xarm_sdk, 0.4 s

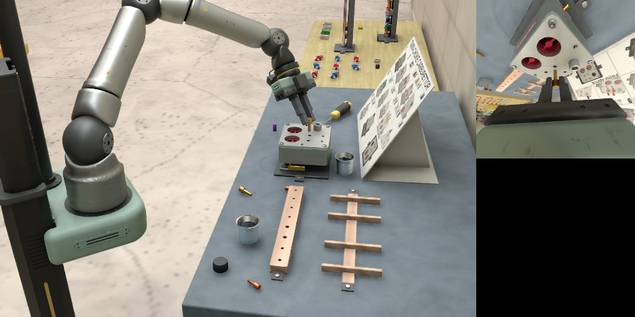R 603 -74 133, 12 -58 -81, 98 20 0, 13. Base. Camera -150 -1234 746, 37 80 -47, 90 -44 -4
arm.set_servo_cartesian([602.9, -74.1, 133.1, 180.0, 36.1, 101.3])
arm.set_gripper_position(101)
base.move(0.0, 0.0, 0.0)

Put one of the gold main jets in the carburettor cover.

arm.set_servo_cartesian([603.1, -74.3, 128.4, 180.1, 36.2, 101.7])
arm.set_gripper_position(0)
base.move(-0.1, -0.1, 0.0)
